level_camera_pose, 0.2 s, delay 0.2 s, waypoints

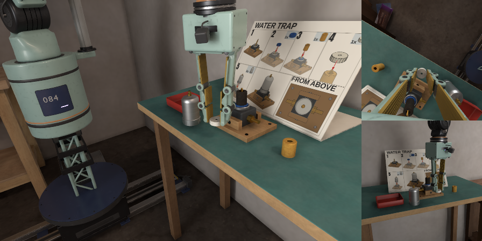R 70 251 548, -1 100 1, -82 -1 58, 34. Camera 330, -4 43 90, 100 9 0
R518563387499600501418499558034

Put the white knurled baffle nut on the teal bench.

R517574387500600500428500570000
